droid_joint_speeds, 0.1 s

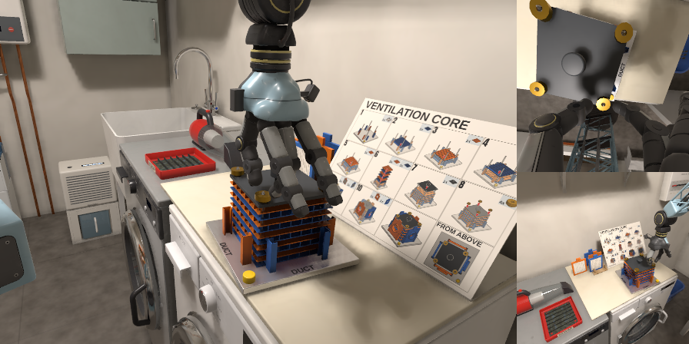R joints 17 13 -8 128 3 39 78, 498 -193 189, 1 1 -100, -26 -97 -1, 34, tips 0 -30 176, 30 124 157, 0 28 178, -30 122 160. Torso joints 530. Base. Camera 92 -519 402, 71 60 -36, 65 -76 3

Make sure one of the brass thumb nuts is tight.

[0.01, 0.08, 0.00, 0.04, 0.03, -0.12, -0.04, 0.78, 0.000, 0.000, 0.000, 0.000, 0.000, 0.000, 0.000, 0.000, 0.000, 0.000, 0.000, 0.000, 0.000, 0.000, 0.000, 0.00]
